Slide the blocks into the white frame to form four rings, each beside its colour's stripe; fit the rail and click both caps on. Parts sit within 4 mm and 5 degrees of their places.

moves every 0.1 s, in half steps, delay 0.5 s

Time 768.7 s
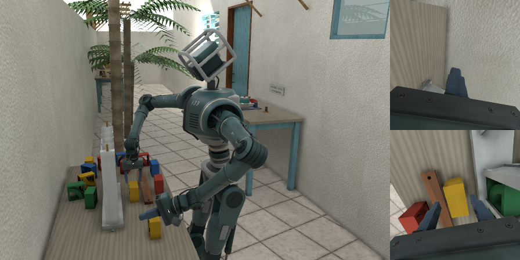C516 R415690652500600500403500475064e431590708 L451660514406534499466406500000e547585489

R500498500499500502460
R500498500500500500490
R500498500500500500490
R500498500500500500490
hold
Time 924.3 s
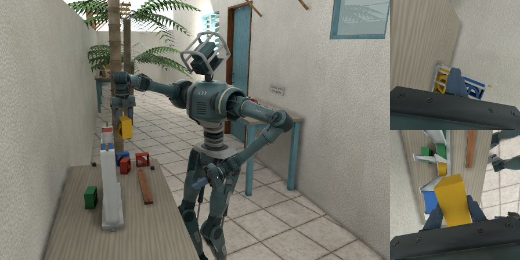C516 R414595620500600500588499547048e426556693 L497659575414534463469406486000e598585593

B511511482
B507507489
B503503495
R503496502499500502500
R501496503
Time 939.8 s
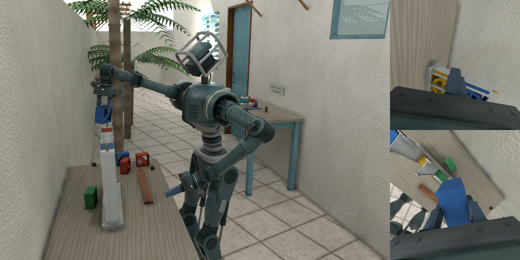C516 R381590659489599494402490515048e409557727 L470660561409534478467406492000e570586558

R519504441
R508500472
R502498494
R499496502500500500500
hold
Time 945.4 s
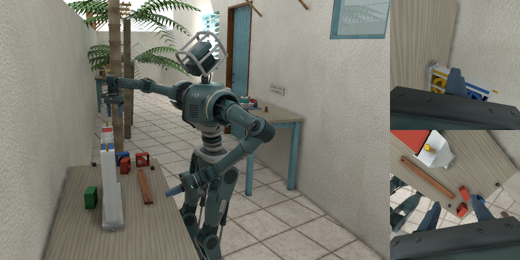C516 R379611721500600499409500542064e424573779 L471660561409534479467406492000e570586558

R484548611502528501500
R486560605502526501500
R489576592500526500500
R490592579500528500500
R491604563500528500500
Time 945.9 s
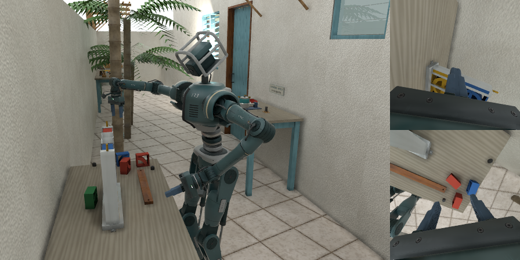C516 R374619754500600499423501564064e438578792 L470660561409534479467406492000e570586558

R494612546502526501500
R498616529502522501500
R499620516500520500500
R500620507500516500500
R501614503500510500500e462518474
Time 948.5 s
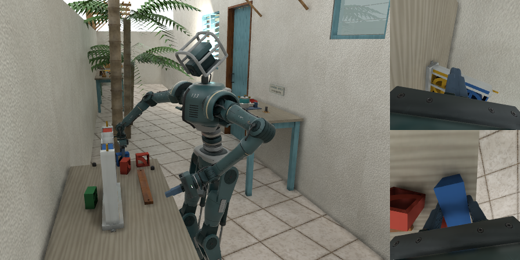C516 R370699783500600500459500591048e427594780 L471660561409534479467406492000e570586558

hold
R500472500
R498442499
R497408501
R498384499
R498372499
R498372499500502500500
R497374498500506500500 L500500500
R498372496499512502500
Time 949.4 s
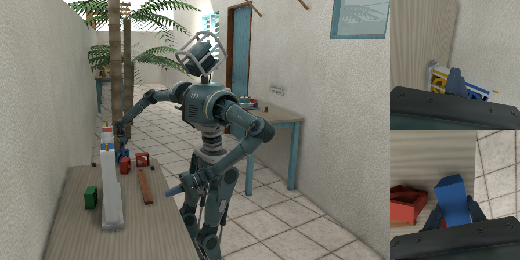C516 R370688783500600500459500591048e431588786 L470660561409534478467406492000e570586558

R500372488499518502500
R500374481500524500500
R501378468500528500500
R504384453500532500500
R506392435500534500500
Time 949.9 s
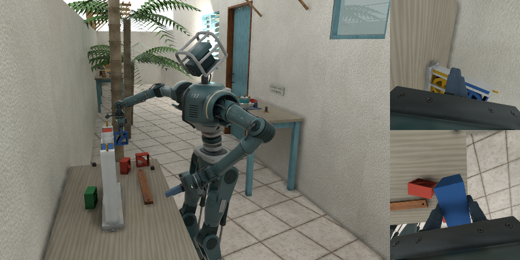C516 R370653783500600500464500593048e442581795 L470660561409534478467406492000e570586558

R508400420500534500500
R511414405500534500500
R512426396499534502500e462480471
R514440388499534502500e459474467
R516450385498534499500e459476464
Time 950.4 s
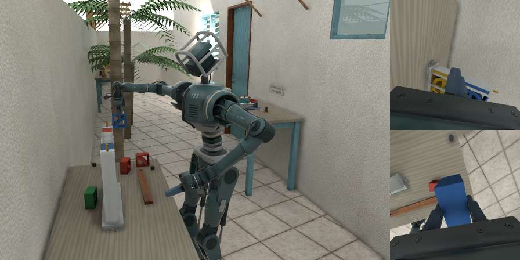C516 R372621773500600500491500600048e442579795 L470660561409534478467406492000e570586558

R516458382498534499500e456476458
R515464379500534500500e452470448
R517466380500534500500
R518464379499534502500
R517464380499534502500
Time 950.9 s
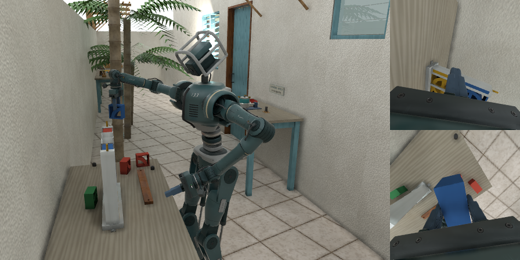C516 R375602745500600500523500597048e432573787 L470660561409534478467406492000e570586558

R517466380500534500500e461458423
R515466379498536499500e468446416
R515468379500536500500e478444415
R517470380499534502500e482448408
R517472380499534502500e487456402
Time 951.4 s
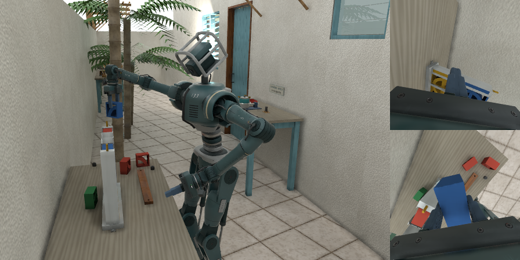C516 R380593712500600500553500585048e419565770 L470660561409534478467406492000e570586558

R518476379500534500500e491466395
R516480378500534500500e498472387
R516484378499534502500
R518488379499532502500
R518498379499528502500
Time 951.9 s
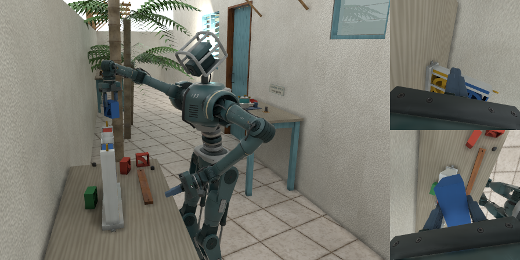C516 R385585678500600500578500563048e412551745 L470660561409534478467406492000e570586558

R517510380500522500500
R513528394500516500500
R510544417499510502500
R506552449499506502500
R502548478
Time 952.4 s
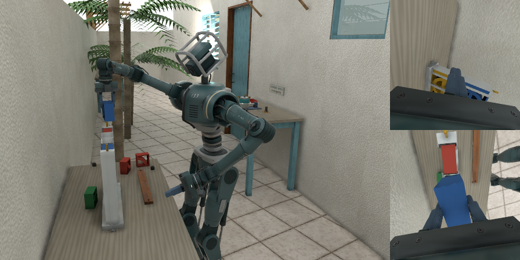C516 R390582644500600500593500536048e415546712 L470660561409534478467406492000e570586558

R499526494
R499506502
hold
hold
hold
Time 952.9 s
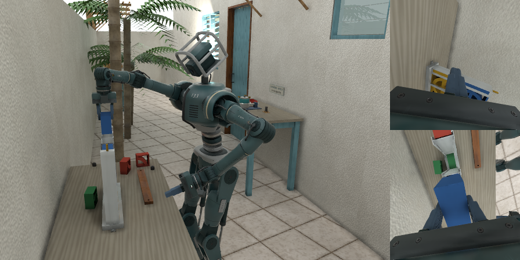C516 R393593624500600500596500527048e420553693 L470661561409534479467406492000e570586558

hold
R501516498498500499500
R501534498
R501538498
R503532499498500499500
R502528501
R501530503
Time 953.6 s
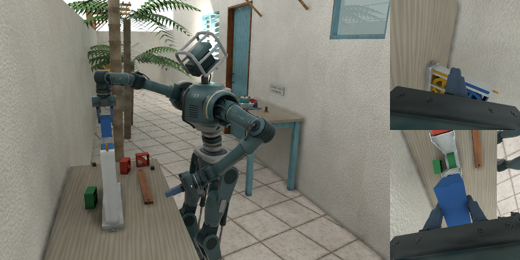C516 R393595624500600500596500527048e419553694 L470660561409534479467406492000e570586558

R500542500
R501554498
R503562499
R502562501
R501550503
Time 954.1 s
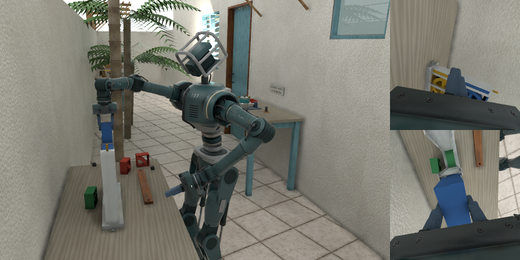C516 R393605624501600498596500527048e416558696 L470660561409534479467406492000e570586558

R502534501500500500516
R502516501
hold
R500502500
hold
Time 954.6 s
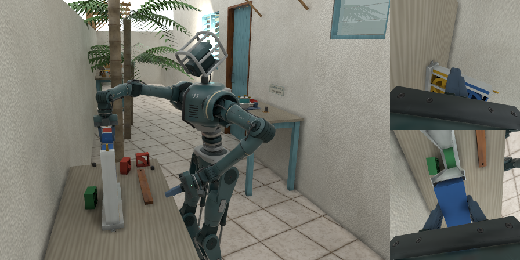C516 R393622624501600499596500527048e414566697 L470660561409534479467406492000e570586558

hold
hold
R500476500500500500514
R499452502
R497440505
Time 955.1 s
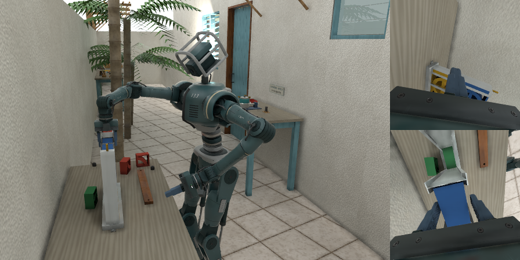C516 R393625624501600499596500527064e413567697 L470660561409534478467406492000e570586558

R492442516
R481456549504494500500
R467470581508484503500
R457482605514468504500
R452488616521454508500
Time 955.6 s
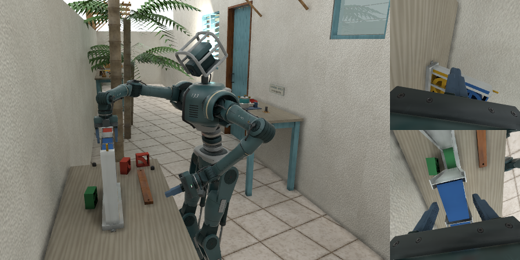C516 R393616625501600498596500527078e414563697 L470660561409534479467406492000e570586558

R451490618523442512500
R449488617523436517500e496476585
R446488615522434521500
R447488613519434522500
R446488611516436524500
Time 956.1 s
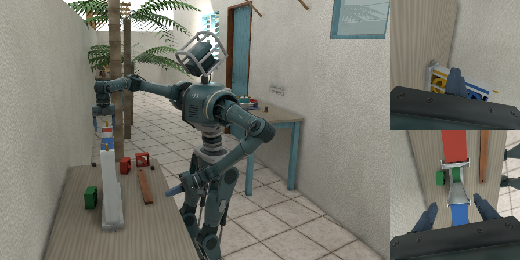C516 R383608647496600508588500548078e410558714 L470660561409534479467406492000e570586558

R445488609513436527500
R447488606511434528500
R448488604505434529500
R449490603501436529500
R450490601498436529500
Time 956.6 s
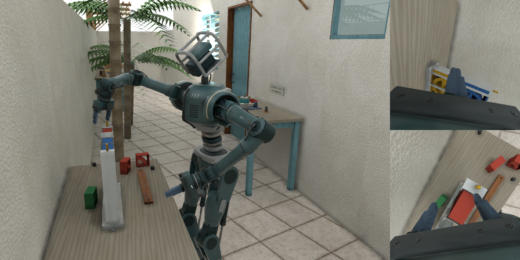C516 R368605679467593515543500590078e411554742 L470660561409534479467406492000e570586558

R453490596495438527500
R457492591493440526500
R462494582491444522500
R466494576490452520500
R468494572489456517500
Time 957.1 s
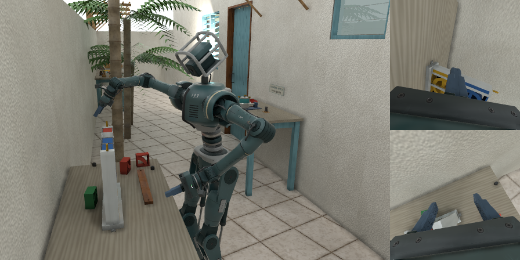C516 R354602708440579488482501598078e425566779 L470660561408534479467406492000e570586558

R465496585490458515500
R461496596490464512500
R466496583492476509500
R475496558497488505500
R488498530
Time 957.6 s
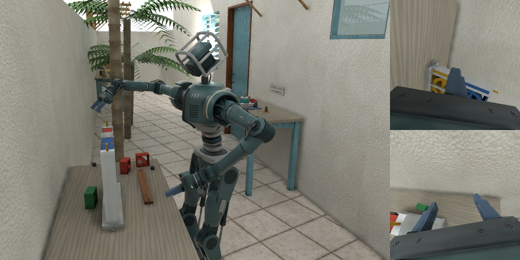C516 R343600731440563451437501578078e441578794 L470660561409534479467406492000e570586558

hold
R500500500
hold
hold
B498498504
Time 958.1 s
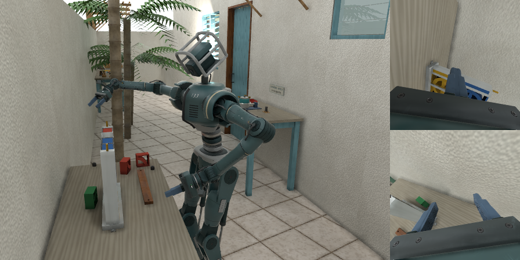C516 R336599750447556436423500564078e439578793 L470660561409534479467406492000e570586558

B495495512
B490492521
B486488530
B483484539
B480481546
R499502502 B477478553
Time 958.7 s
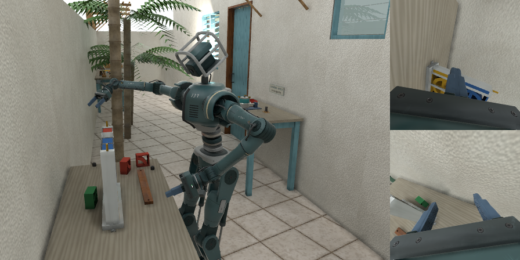C516 R335599748448556436423500563078e438578793 L473661562409534477467406492000e572586560

B474475560
B471473566
B469471571
B468469574
B467467577
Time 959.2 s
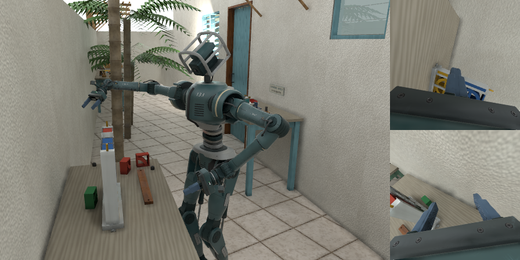C516 R331599731459556428414500550078e426578792 L497661569414534463468406487000e595586583

B467466579
B466466580
B466467580
B467467578
B468468576
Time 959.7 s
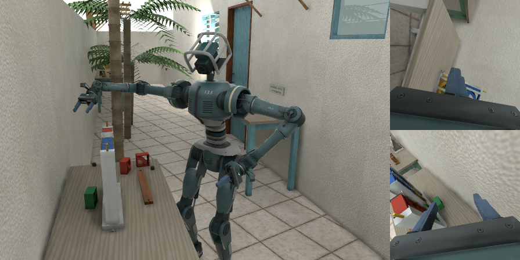C516 R332599700480556420403500525078e406578785 L535660590427534441473406479000e626586630

B469470573
B470472568
B473474563
B475476557
B478479550
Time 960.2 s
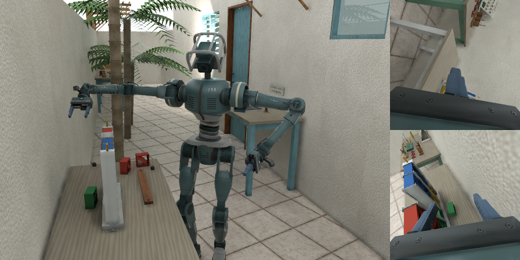C516 R341599668505556417400500494078e387578771 L569660624448534422481406472000e643586690

B481483542
B485486535
B489490526
B493493517
B496497508
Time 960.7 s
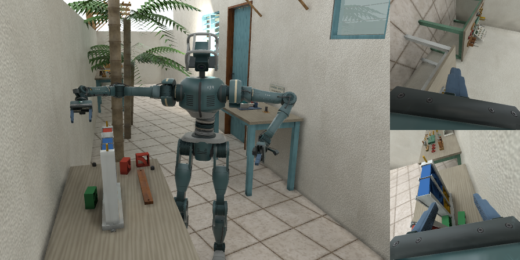C516 R355600646524556421404500471078e375578757 L586660656468534412488406468000e644586738

hold
hold
hold
hold
hold
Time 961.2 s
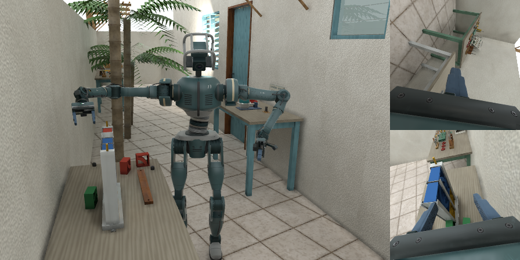C516 R361600639531556423407500463078e372578751 L591660669476534409491406467000e641586755

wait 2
R500506500 L500506500
R500516500e500516500 L500516500e500516500
R500530500e500534500 L500530500e500532500
R500542500e500542500 L500542500e500542500
R500552500e500542500 L500552500e499548497
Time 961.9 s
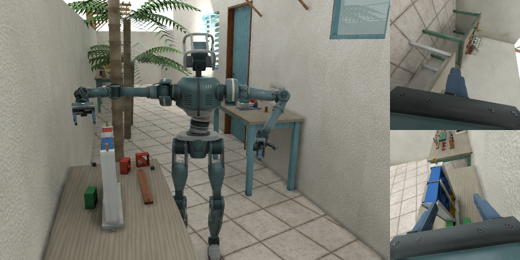C516 R362599639531556423407500463078e372578751 L591660669476534409491406467000e641586755

R500548500e500542500 L500548500e499546497
R500544500e500542500 L500542500e500542500
R500538500e500540500 L500540500e500540500
R500538500e500540500 L500538500e500538500
R500540500e500540500 L500538500e500540500
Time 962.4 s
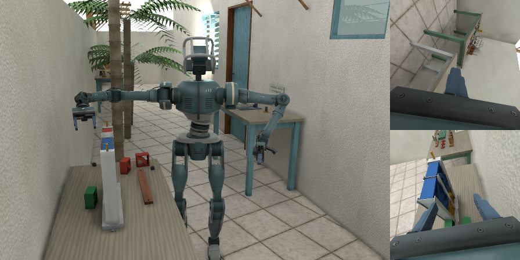C516 R362609639531556423407500463078e372586751 L591670669476534409491406467000e641595755

R500542500e500540500 L499542502e500542500
R500538500e500540500 L500540500e500540500
R500536500e500540500 L501536498e501538503
R500528500e501540498 L500528500e501532506
R500516500e501526498 L499516502
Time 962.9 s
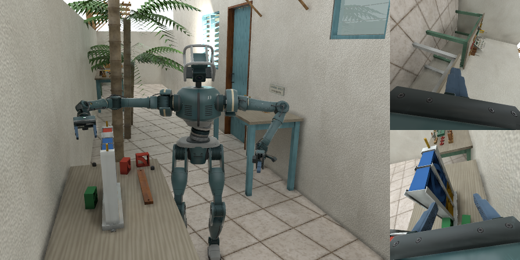C516 R362621639531556423407500463078e372597751 L591682669476534409491406467000e641607755

hold
hold
R500500500
hold
hold
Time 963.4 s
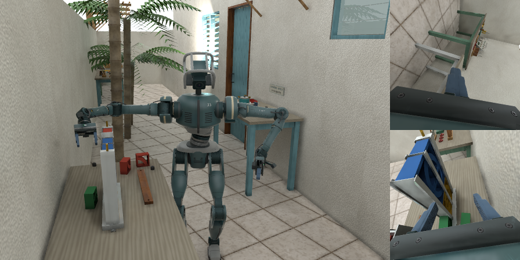C516 R362629639531556423407500463078e372607751 L591690669476534409491406467000e641616755

R501518498
R501546498
R500578496
R502602494
R503616495500498500500
R503620495
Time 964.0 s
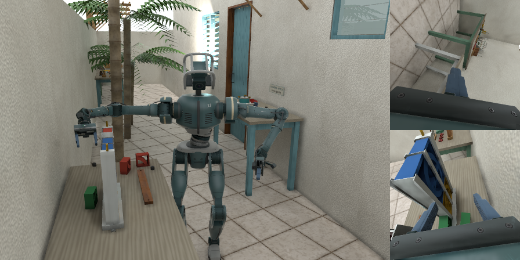C516 R362629639531556423407500463078e372607751 L591690669476534409491406467000e641616755

R502618494
R500616496
R500598496
R500570496
R501540498
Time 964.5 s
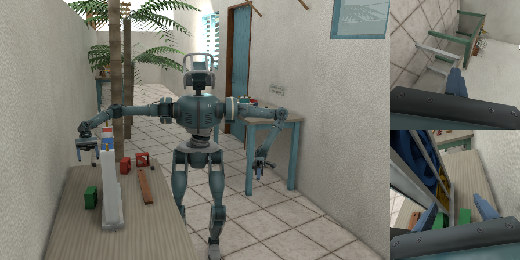C516 R362655637531556424407500462078e372610747 L591690669476534409491406467000e641616755

R500516500
hold
hold
R499522502
R496546502
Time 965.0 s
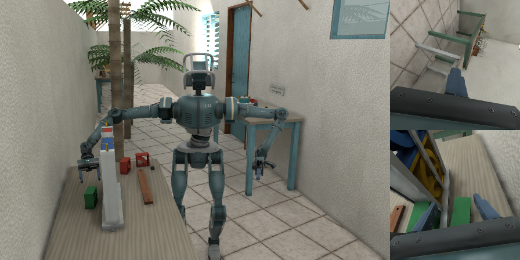C516 R362680636531556423407500462078e375616738 L591690669476534409491406467000e641616755

R497560501
R500560500500502500500
R502552501
R500542500
R500536500e513520480
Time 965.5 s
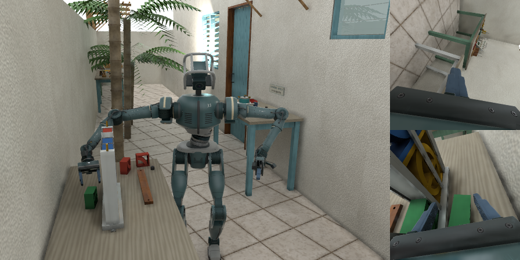C516 R362685636531556423407500462078e376618736 L591690669476534409491406467000e641616755

R500530500500500500460
R500516500500500500460
R499506502500500500460
R500500500500500500460
R501500498500500500460
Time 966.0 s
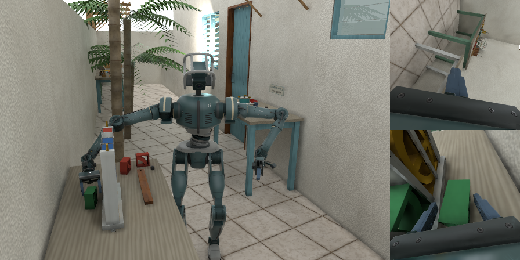C516 R362699636531556423407500463078e379626730 L591690669476534409491406467000e641616755

R504502498500500500460
R502500501500500500490
R502502501500500500490
R501502498500500500490
hold
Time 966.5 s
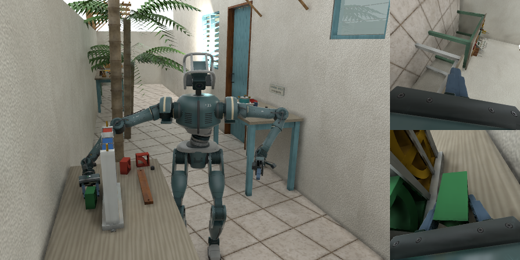C516 R362702636530556423407500463048e380628729 L591690669476534409491406467000e641616755

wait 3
R501478498
R502454501
R495432508498500499500
R491426525 L502500501
R483436553498506499500
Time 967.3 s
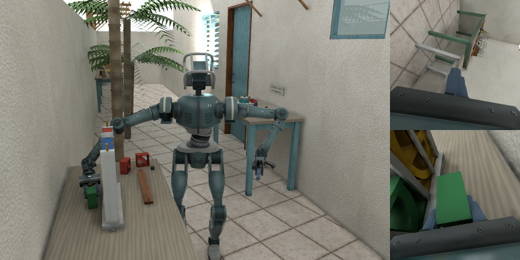C516 R362702636530556423407500463048e380628729 L591690669476534409491406467000e641616755

R474452583498514499500
R468468603498518499500
R464480612500522500500
R462490616500524500500e502472608
R462494616500524500500e509478605
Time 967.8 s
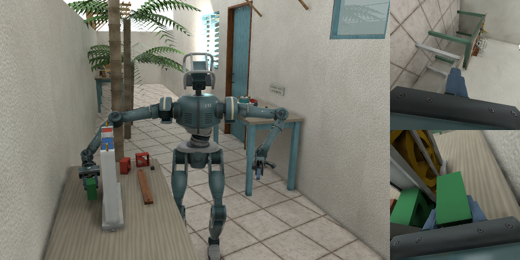C516 R360687642529556423406500465048e374617742 L591690669476534409491406467000e641616755

R464498617500524500500
R465498615498524499500
R464500617498526499500
R462500616500524500500
R463500614500522500500
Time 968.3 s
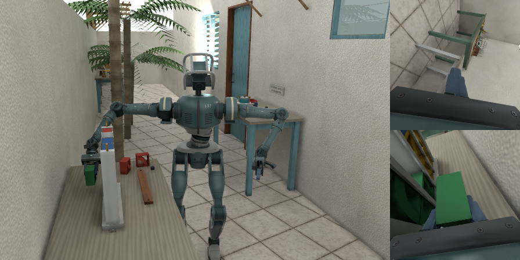C516 R350683673512557418401500486048e373608772 L591690669476534409491406467000e641616756

R467500607500518500500
R474498585499512502500
R481498559
R491498530
hold
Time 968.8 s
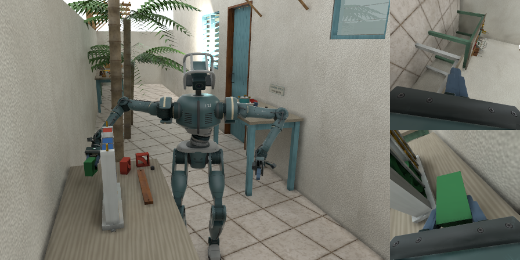C516 R339683705492556418400500509048e381605796 L591690669476534409491406467000e641616755

R500498500500500500500
hold
R500500500
R500518500
R500538500
